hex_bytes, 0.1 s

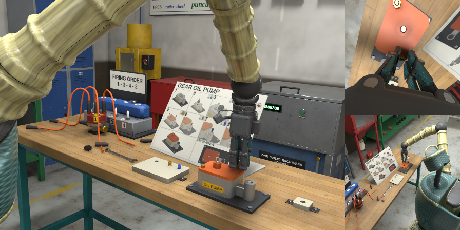R 208 348 910, 0 100 0, 44 0 90, 19. Camera 447, 1 23 97, 100 -3 0

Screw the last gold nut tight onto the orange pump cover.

8087FF7FC81080153BD46
